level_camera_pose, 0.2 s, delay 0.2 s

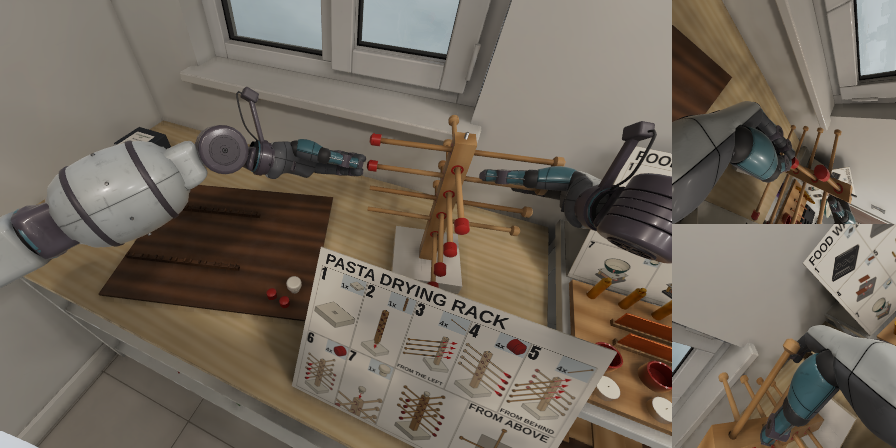R 324 401 480, -64 38 67, 76 45 46, 119, tips 22 -13 152, 30 124 155, 6 130 154. L 36 405 527, 98 1 -22, -15 -71 -69, 0, tips 23 -53 151, 34 -65 155, 9 -63 154. Base. Head 17 48. Camera 686, 0 74 67, 100 0 0
R581600370436538567576545546119t500500500i500500500m500500500 L509601382598501478485429431000t500500500i500500500m500500500 B500500500 E500500

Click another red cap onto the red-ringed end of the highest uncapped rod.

R583610369436538567576545547119i500504498m500499501 L497603377592526470491440421023t499517501i500482501m500484500
